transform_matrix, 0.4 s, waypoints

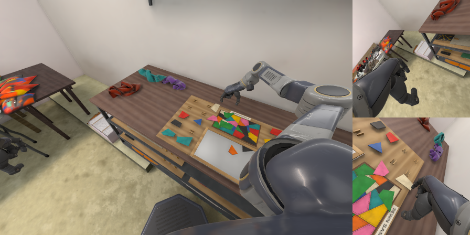R 520 -530 915, -13 -11 -98, 75 64 -17, 50, tips 15 2 124, 15 91 125, 6 43 74, -10 40 66, -21 39 59. L 433 420 1011, 0 0 -100, -98 -20 0, 31, tips 15 -15 108, 16 -79 109, 6 -43 74, -10 -40 66, -21 -39 59. Base. Camera 106 -26 1418, 61 -22 -76, -34 -94 0
right matrix: -0.653 0.746 -0.130 0.520 0.757 0.643 -0.114 -0.530 -0.002 -0.173 -0.985 0.915; gripper: 0.050; thumb: 0.015 0.002 0.124; index: 0.015 0.091 0.125; middle: 0.006 0.043 0.074; ring: -0.010 0.040 0.066; little: -0.021 0.039 0.059
left matrix: 0.198 -0.980 -0.005 0.433 -0.980 -0.198 -0.002 0.420 0.001 0.005 -1.000 1.011; gripper: 0.031; thumb: 0.015 -0.015 0.108; index: 0.016 -0.079 0.109; middle: 0.006 -0.043 0.074; ring: -0.010 -0.040 0.066; little: -0.021 -0.039 0.059
base: 0.000 0.000 0.000

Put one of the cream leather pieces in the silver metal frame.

right matrix: -0.619 0.779 -0.102 0.527 0.785 0.612 -0.093 -0.520 -0.010 -0.138 -0.990 0.915; gripper: 0.039; thumb: 0.016 0.009 0.118; index: 0.016 0.078 0.108; ring: -0.010 0.040 0.065; little: -0.021 0.039 0.058
left matrix: 0.197 -0.980 0.000 0.432 -0.980 -0.197 0.006 0.420 -0.006 -0.001 -1.000 1.011; thumb: 0.015 -0.015 0.109; index: 0.016 -0.078 0.109; middle: 0.007 -0.043 0.075
base: 0.000 0.000 -0.001
